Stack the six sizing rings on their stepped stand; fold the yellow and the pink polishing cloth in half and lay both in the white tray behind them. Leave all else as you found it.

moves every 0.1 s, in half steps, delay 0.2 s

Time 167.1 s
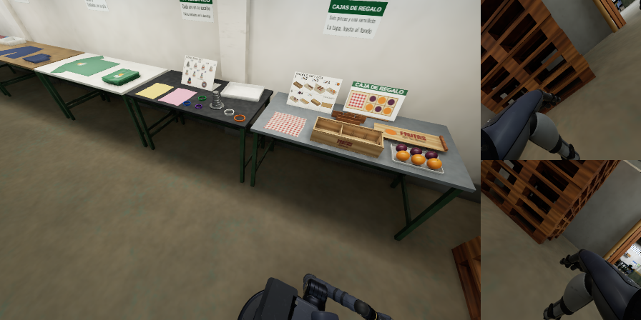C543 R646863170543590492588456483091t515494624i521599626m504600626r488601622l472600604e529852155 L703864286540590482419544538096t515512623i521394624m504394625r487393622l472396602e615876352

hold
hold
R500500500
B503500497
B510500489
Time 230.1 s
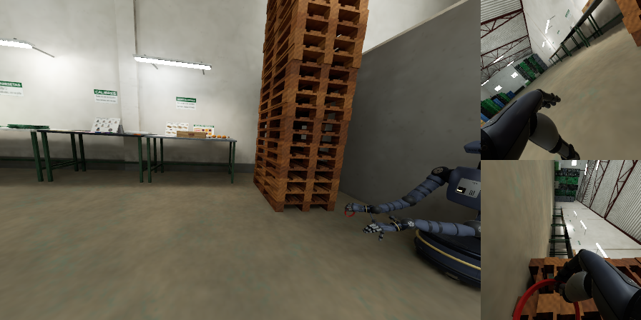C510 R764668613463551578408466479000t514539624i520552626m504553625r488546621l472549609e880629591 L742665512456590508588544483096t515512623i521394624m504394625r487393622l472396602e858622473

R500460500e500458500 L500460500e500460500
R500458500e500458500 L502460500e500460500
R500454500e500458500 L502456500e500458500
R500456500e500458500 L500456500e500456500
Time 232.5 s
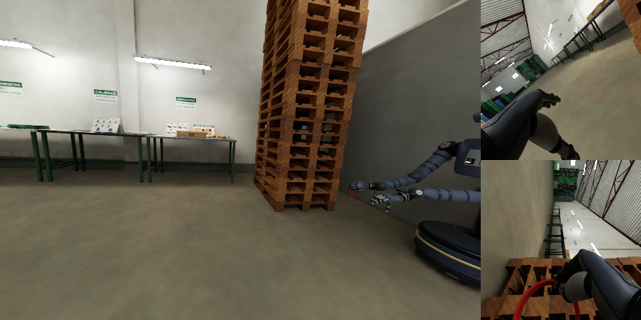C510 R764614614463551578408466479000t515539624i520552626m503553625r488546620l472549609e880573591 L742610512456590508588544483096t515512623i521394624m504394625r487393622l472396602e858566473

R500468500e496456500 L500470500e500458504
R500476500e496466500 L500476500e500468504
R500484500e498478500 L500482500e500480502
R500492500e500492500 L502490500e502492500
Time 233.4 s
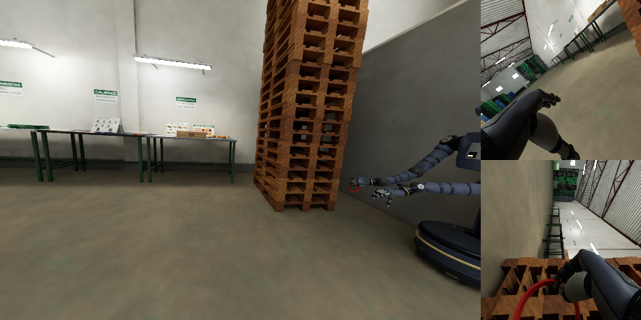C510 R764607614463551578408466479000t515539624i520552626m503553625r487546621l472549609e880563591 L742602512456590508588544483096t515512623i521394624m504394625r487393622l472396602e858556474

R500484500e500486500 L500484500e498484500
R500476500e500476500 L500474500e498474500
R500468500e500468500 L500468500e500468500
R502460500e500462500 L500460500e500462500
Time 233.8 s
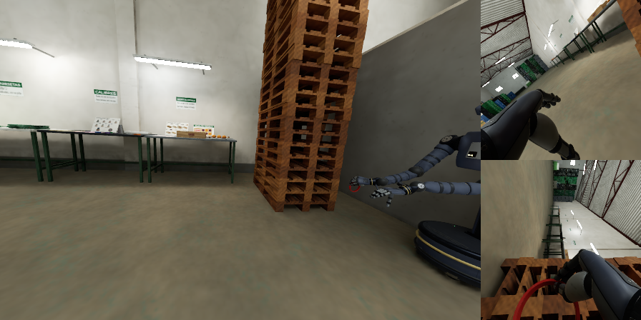C510 R764605614463551578408466479000t515539624i520552626m503553625r487546621l472549609e880562591 L742601512456590508588544483096t515512623i521394624m504394625r487393622l472396602e858555474

R500452500e502460500 L500454500e500458500
R502446500e504460500 L500446500e500458496
R500450498e502460500 L500450498e500458496
R500454500e502460500 L500454498e500458498
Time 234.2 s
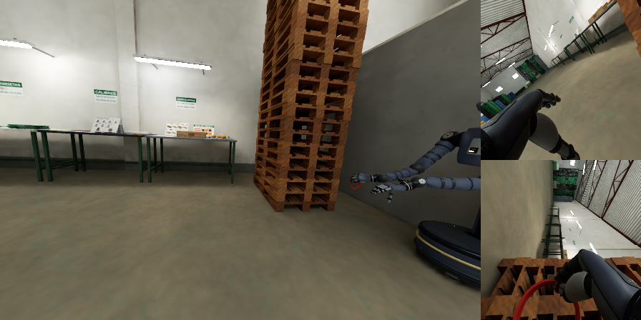C510 R764597614463551578408466479000t515539624i520552626m503553625r487546621l472549609e880554591 L742593512456590509588544483096t515512623i521394624m504394625r487393622l472396602e858547474

R500456500e500460500 L500458500e500460500
R500460500e500458500 L500460500e500460500
R500460500e500458500 L500458500e500460500
R500460500e500458500 L500460500e500460500
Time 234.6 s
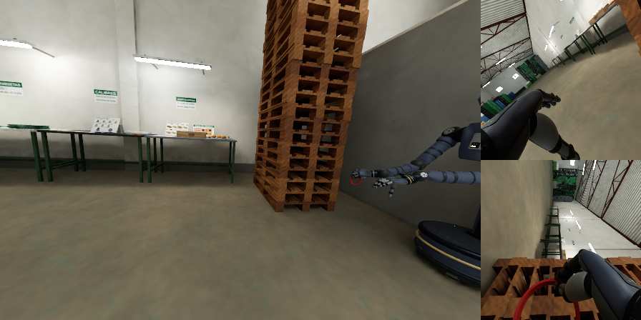C510 R764585613463551578408466479000t515539624i520552626m503553625r487546621l472549609e880543591 L742581512456590508588544483096t515512623i521394624m504394625r487393622l472396602e858536473

R500456500e500460500 L500458500e500460500
R500458500e500460500 L502458500e500460500
R500460500e500458500 L502460500e500460500
R502462500e500458500 L500462500e500458500
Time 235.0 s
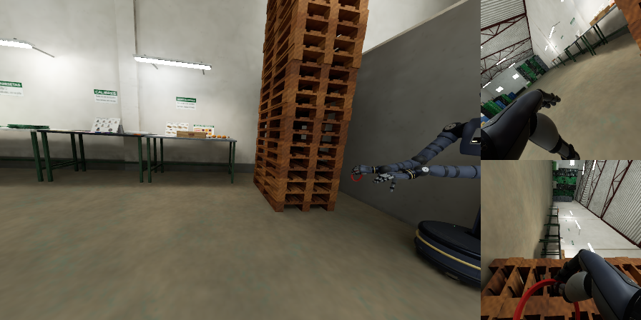C510 R764578614463551578408466479000t515539624i520552626m503553625r487546621l472549609e880537591 L742574512456590508588544483096t515512623i521394624m504394625r487393622l472396602e858530473

R500456500e500458500 L500456500e500458500
R500456500e500458500 L500456500e500458500
R500458500e500458500 L500460500e500458500
R500458500e500460500 L500458500e500458500
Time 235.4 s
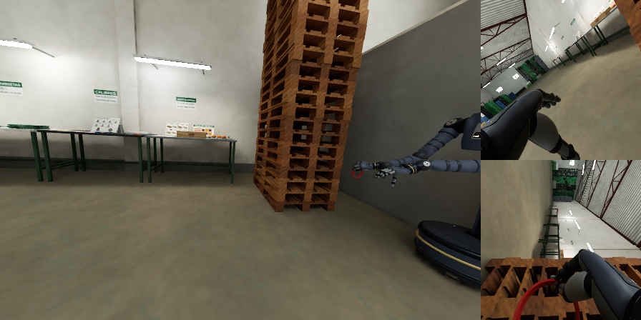C510 R764569614463551578408466479000t515539624i520552626m503553625r487546621l472549609e880528591 L742565512456590508588544483096t515512623i521394624m504394625r487393622l472396602e858521473

R500458500e500458500 L500458500e500458500
R500458500e500458500 L500456500e500458500
R502460500e500458500 L500458500e500458500
R500458500e500458500 L500458500e500458500
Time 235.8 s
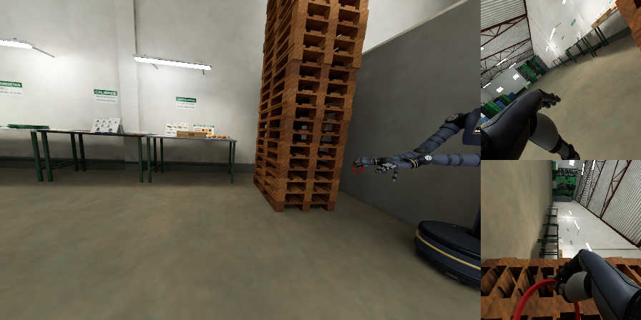C510 R764560614463551578408466479000t515539624i520552626m503553625r487546621l472549609e880519591 L742556512456590508588544483096t515512623i521394624m504394625r487393622l472396602e858512473

R500458500e500458500 L500458500e500458500
R500458500e500458500 L500458500e500458500
R500456500e500458500 L500458500e500458500
R500456500e500458500 L502458500e500458500
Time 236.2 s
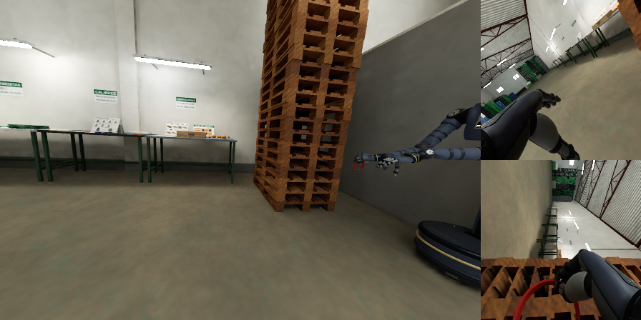C510 R764550614463551578408466479000t515539624i520552626m503553625r487546621l472549609e880508591 L742546512456590508588544483096t515512623i521394624m504394625r487393622l472396602e858501473

R500458500e500458500 L502458500e500458500
R502458500e500458500 L500458500e500458500
R500458498e500458500 L500458500e500458500
R500460500e498458500 L500460500e500458502
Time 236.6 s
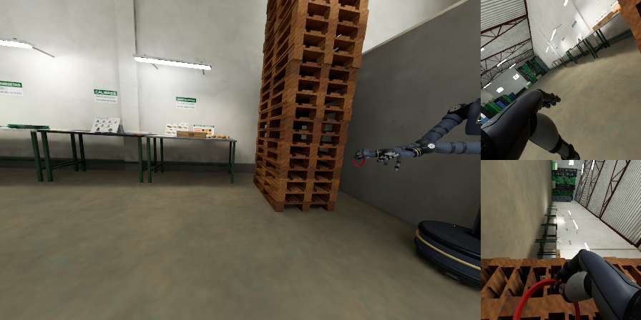C510 R764542614463551578408466479000t515539624i520552626m503553625r487546621l472549609e880501591 L742538512456590508588544483096t515512623i521394624m504394625r487393622l472396602e858494473

R500466500e496456498 L500466498e500458502
R500474500e496458498 L500474500e500460504
R500482500e496472500 L500482500e500474504
R500492500 Le500490502
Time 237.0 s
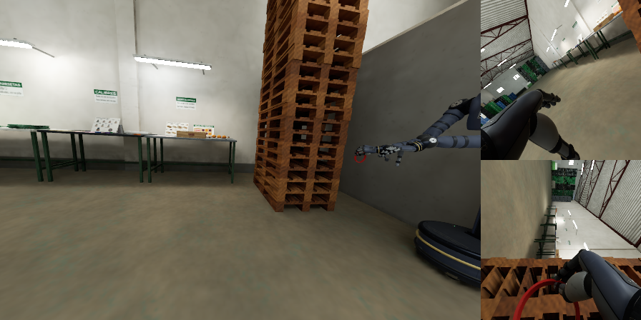C510 R764534614463551578408466479000t515539624i520552626m503553625r487546621l472549609e880492591 L742530512456590509588544483096t515512623i521394624m504394625r487393622l472396602e858485474

hold
R500498500
hold
hold
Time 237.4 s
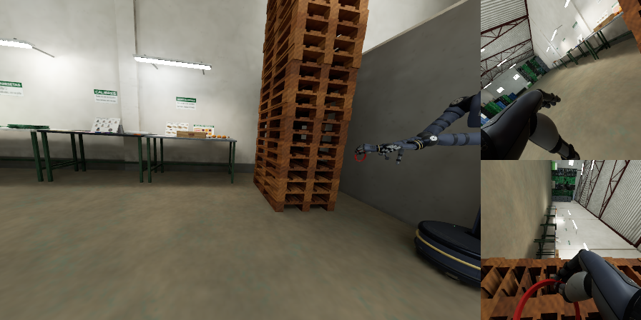C510 R764532614463551578408466479000t515539624i520552626m503553625r487546621l472549609e880488591 L742528512456590508588544483096t515512623i521394624m504394625r487393622l472396602e858482474

R518480493 L524478491502500496500
R537460484 L549456484502500494500
R555442478e565538521 L571440475502500492500
R561432475e558526546 L581432473504500488500
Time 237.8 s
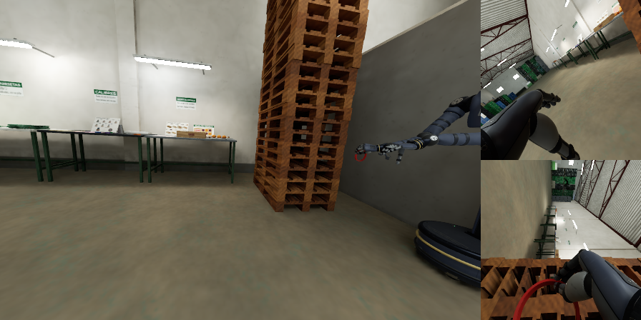C510 R765531613463551578408466479000t515539624i520552626m503553625r487546621l472549609e882490591 L743527511457590509588544483096t515512623i521394624m504394625r487393622l472396602e859483472

R563434473e547514562 L583432473505500486500
R561438473e540508554 L581434475504500488500
R561438473e539508532 L581434473504500488500
R563436471e539510514 L583430471505500486500
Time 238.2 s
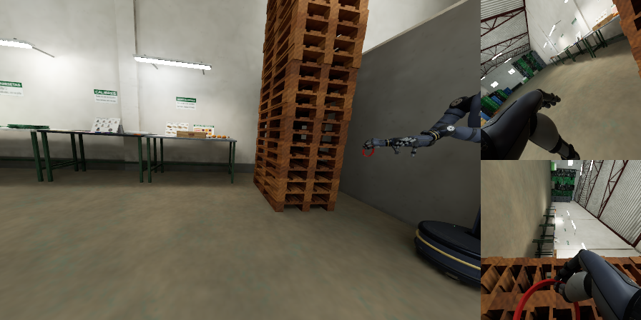C510 R777517608463551577409465479000t514539624i520552626m503553625r487546621l472549609e894496599 L760513506464592511591538484096t515512623i521394624m504394625r487393622l472396602e869490459

R563434471e536510507 L583430469505498486500
R563434473 L583432471505498486500
R561434475 L583432471504500488500
R561436475 L581430471504500488500
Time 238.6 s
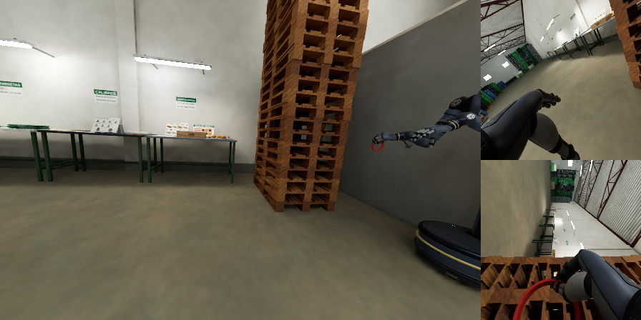C510 R791504602463551577409466479000t514539624i520552626m503553625r487546621l472549609e903498604 L778499500471595514594531486096t515512623i521394624m504394625r487393622l472396602e876492449

R561434473 L581432471505500486500
R563434473 L579432471505500486500
R561434473 L569442475504500488500
R559436474e502504490 L553456482502500490500
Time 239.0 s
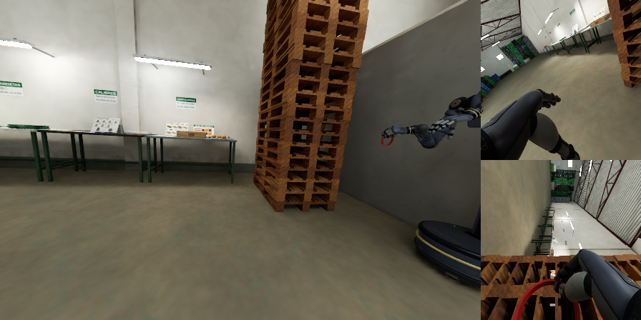C510 R804490596463551577409466478000t515539624i520552626m503553625r487546621l472549609e909500603 L795485495479596517596524487096t515512623i521394624m504394625r487393622l472396602e880491442

R551446478e492498500 L530474489
R539458484e488498501
R520476491
hold
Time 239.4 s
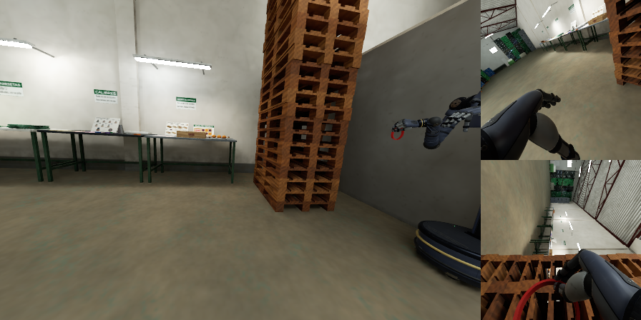C510 R817477591462551577409466478000t514539624i520552626m503553625r487546621l472549609e910501602 L807475491485597519598518488096t515512623i521394624m504394625r487393622l472396602e880490439

R500498500
hold
hold
B502500500
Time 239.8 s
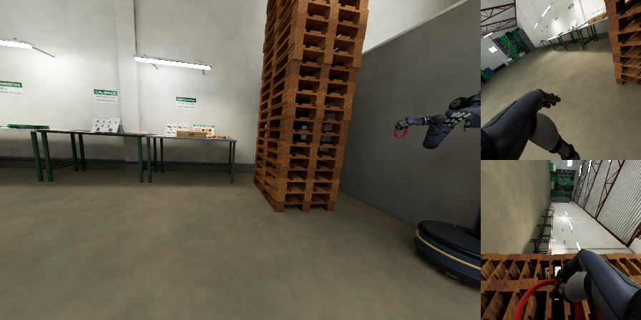C510 R819474589463551578408466479000t514539624i520552626m503553625r487546621l472549609e909501601 L807475490485597519598517488096t515512623i521394624m504394625r487393622l472396602e879490439

B505500500
B508500500
B511500500
B515500500
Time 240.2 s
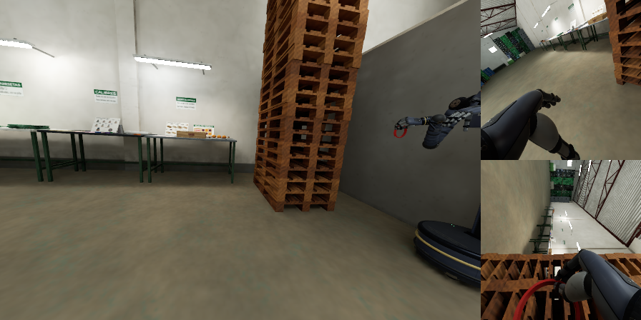C510 R818474590463551578408466479000t515539624i520552626m503553625r487546621l472549609e908501601 L806475491485597519598518488096t515512623i521394624m504394625r487393622l472396602e878490439

B519500500
B522500499
B525500499
B528500499
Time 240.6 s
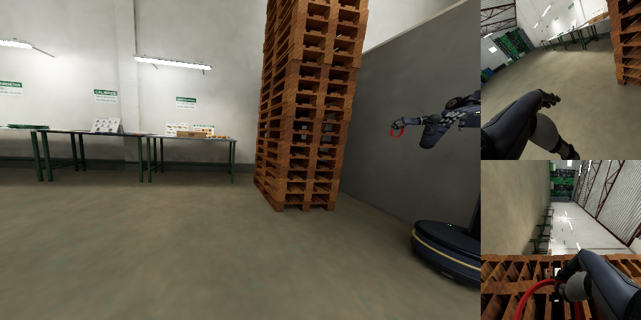C510 R811474590463551578408466479000t515539624i520552626m503553625r487546621l472549609e902501602 L799475491485597519598518488096t515512623i521394624m504394625r487393622l472396602e872490440

B531500499
B535500499
B538500499
B541500499
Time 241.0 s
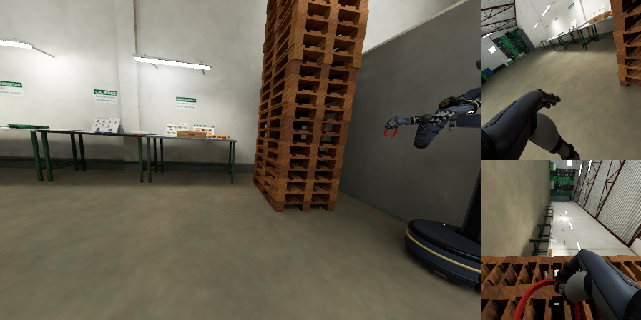C510 R797474593463551578408466479000t514539624i520552626m503553625r487546621l472549609e887501604 L785475494485597519598518488096t515512623i521394624m504394625r487393622l472396602e856490442

B544500499
B547500499
B549500499
B551500498
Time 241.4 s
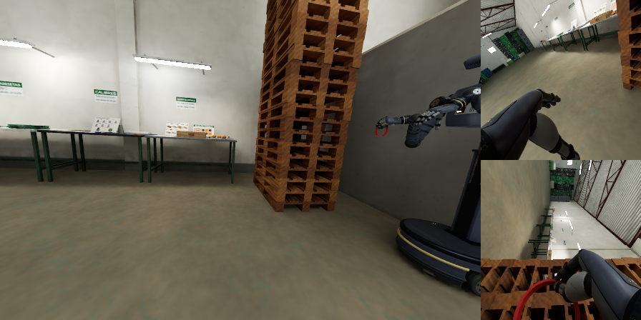C510 R781474595463551578408466479000t515539624i520552626m503553625r487546621l472549609e873501606 L769475496485597519598518487096t515512623i521394624m504394625r487393622l472396602e843490443

B554500498
B557500498
B560500498
B562500498
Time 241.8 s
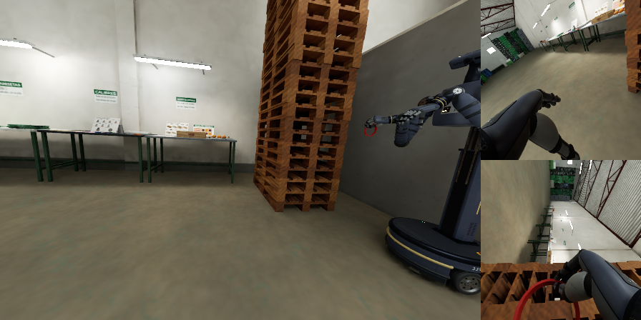C510 R760474598464551578408466480000t515539624i520552626m503553625r487546621l472549609e852501609 L747475499485597519598518487096t515512623i521394624m504394625r487393622l472396602e821490447

B563500498
B565500499
B567500498
B569500498
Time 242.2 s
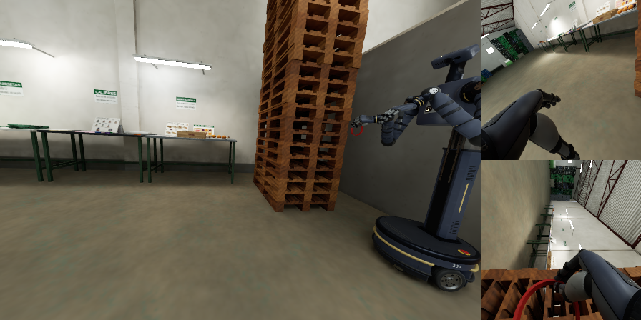C510 R733474602464551578408466480000t514539624i520552626m503553625r487546621l472549609e827501612 L720475504485597519598517486096t515512623i521394624m504394625r487393622l472396602e795490450

B571500498
B572500498
Rt503520492m501497498 B573500498
B574500498
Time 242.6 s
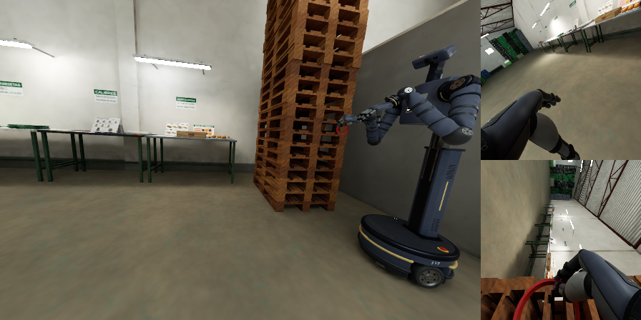C510 R704474607465551578408466481000t515539624i520552626m503553625r487546621l472549609e798501617 L690475508485597519597518486096t515512623i521394624m504394625r487393622l472396602e765490455

B576500498
B577500498
B577500498
B577500497
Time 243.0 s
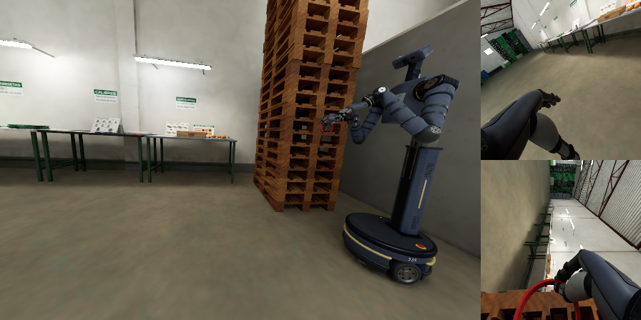C510 R669474613465551579408466481000t514539624i520552626m504553624r487546621l472549609e759501623 L655475514485597520597518485096t515512623i521394624m504394625r487393622l472396602e725490461

B578500497
B579500498
B579500498
B578500498
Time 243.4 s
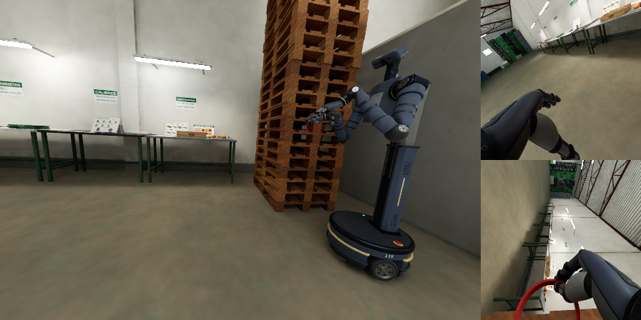C510 R641474618466551579408466482000t514539624i520552626m504553624r487546621l472549609e735501626 L626475519486597520597518485096t515512623i521394624m504394625r487393622l472396602e700490465

B578499498
B578499498
B577500499
B577500500
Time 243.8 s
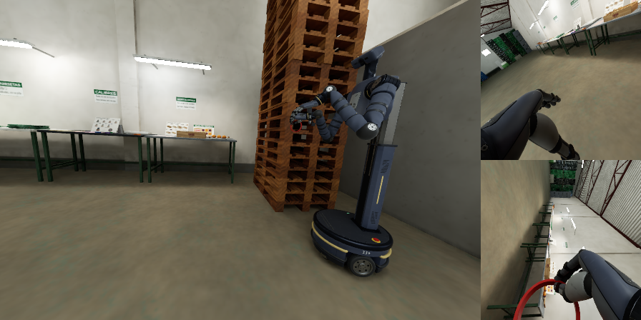C510 R608474624466551579408466483000t514539624i520552626m504553624r487546621l472549609e702501632 L592475526486597520597517484096t515512623i521394624m504394625r487393622l472396602e666490470

Rt505520492i499482492m500497499 B576500498
B575500498
B574500498
Ri496487494r501498499 B573500498
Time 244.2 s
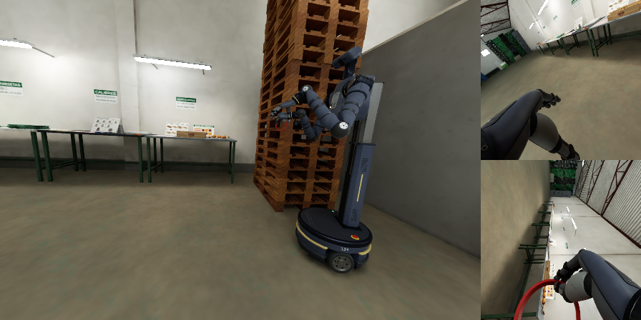C510 R576474630467551579408466483000t515539624i522552626m504553625r487546621l472549609e670501637 L560475531486597520597517484096t515512623i521394624m504394625r487393622l472396602e633490476

B571500498
B569500498
Rt503520492i498482492r500498499 B568499498
B566499498
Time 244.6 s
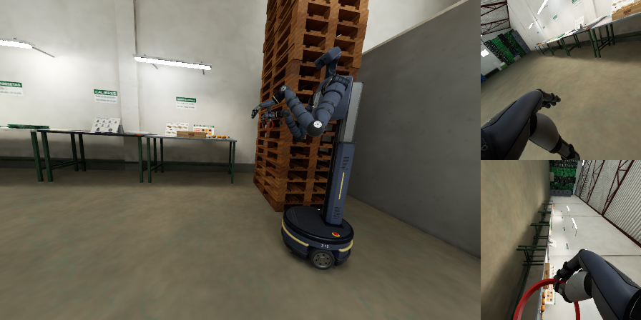C510 R546474636467551579407466483000t516539624i521553626m504553625r488546621l472549609e640501642 L529475537486597520597517483096t515512623i521394624m504394625r487393622l472396602e602490481

B565500499
B563500500
Rr500500499 B560500499
B557500498
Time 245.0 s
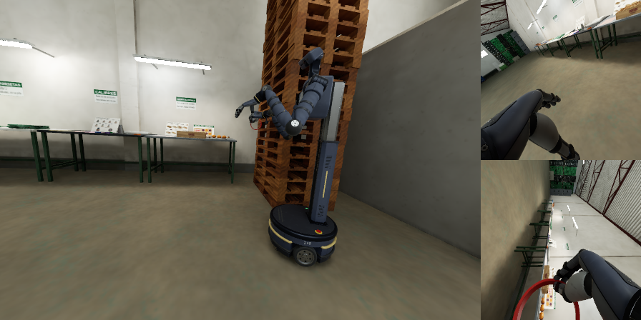C510 R519474641467551579407466484000t516539624i521553626m504553625r488545621l472549609e612501648 L501475543486597520597517483096t515512623i521394624m504394625r487393622l472396602e574490487

B555500499
B553500499
B551500499
B548500498
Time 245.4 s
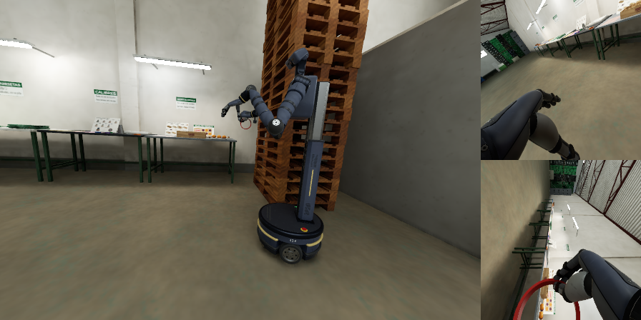C510 R495474646468551580407466484000t515539624i522552626m504553625r487546620l472549609e588501652 L477475548486597520597517482096t515512623i521394624m504394625r487393622l472396602e549490491

B545500498
B542500499
B539500499
B536500499
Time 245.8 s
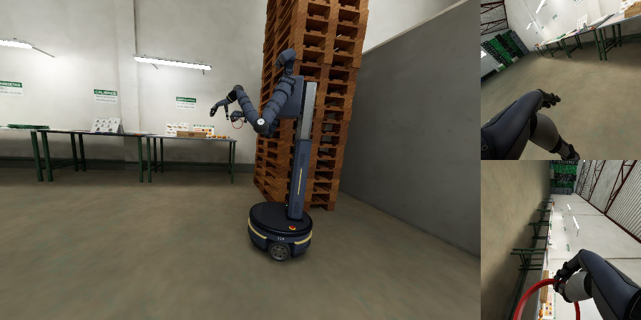C510 R475474650468551580407466485000t515539624i522552626m504553625r487546620l472549609e568501656 L457475552486597520597517482096t515512623i521394624m504394625r487393622l472396602e528490495

B533500499
B530500499
B527500499
B523500499
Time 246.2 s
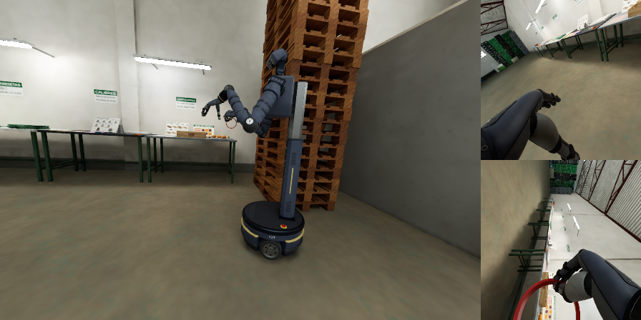C510 R461474653468551580407466485000t515539624i522552626m504553625r487546620l472549609e553501659 L442475555486597520597517482096t515512623i521394624m504394625r487393622l472396602e512490498

B520500500
B516500500
B513500500
B510500500
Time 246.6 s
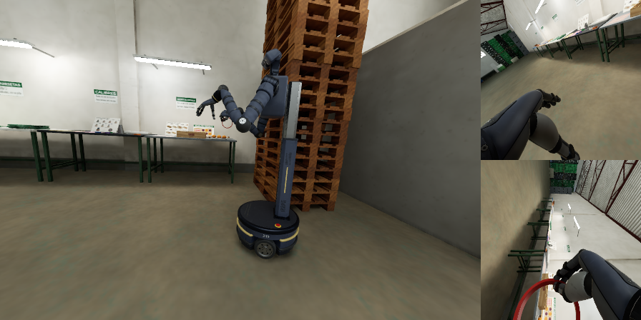C510 R451474655468551580407466485000t515539624i522552626m504553625r487546620l472549609e543501661 L433475557486597520597517481096t515512623i521394624m504394625r487393622l472396602e502490500

B507500500
hold
Rt502519492i498481491 B502500500
B504500500
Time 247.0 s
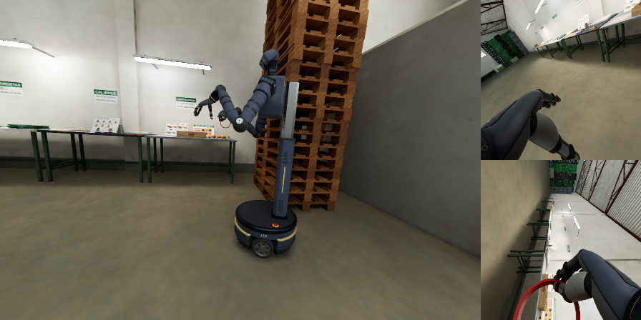C510 R448474656468551580407466485000t515539624i522552626m504553625r487546620l472549609e538501662 L429475558486597520597517481096t515512623i521394624m504394625r487393622l472396602e498490501

B507500500
Rr500500501 B511500500
B515500500
B519500500
